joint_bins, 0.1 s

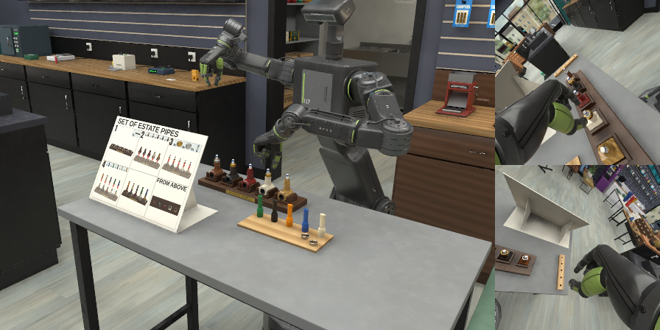R joints 110 73 -70 128 -92 96 -126, 382 -277 352, 0 0 -100, 100 0 0, 6, tips 15 32 124, 15 62 125, 7 44 74, -10 40 66, -21 39 59. L joints 66 54 -71 119 94 -56 -21, 381 92 135, -3 -11 -99, -19 98 -10, 17, tips 15 -25 125, 15 -69 125, 6 -44 74, -10 -40 66, -21 -39 59. Torso joints 471. Base. Camera 1250 1250 642, -53 -78 -34, -83 56 1

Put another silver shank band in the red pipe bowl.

128 128 128 128 128 128 128 15 128 128 128 128 128 128 128 128 128 128 128 128 128 128 128 129 135 132 126 135 124 121 51 128 128 128 128 128 128 128 128 128 128 128 128 128 128 128 128 128 128 128
